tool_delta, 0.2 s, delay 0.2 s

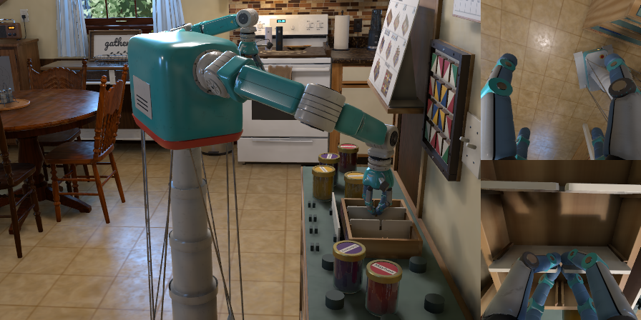R 363 623 1372, 0 100 0, -65 -1 76, 5, tips 0 -9 122, 9 0 122, 0 10 122, -9 0 122. L 24 368 2133, 0 100 0, 83 0 -55, 126, tips 0 73 123, 73 0 123, 0 -73 123, -73 0 123. Base. Camera 687, -1 32 95, 100 2 0

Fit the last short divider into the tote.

R485486500500500500495t500514491i479500485m500479485r521500486 L500501500 B500500500
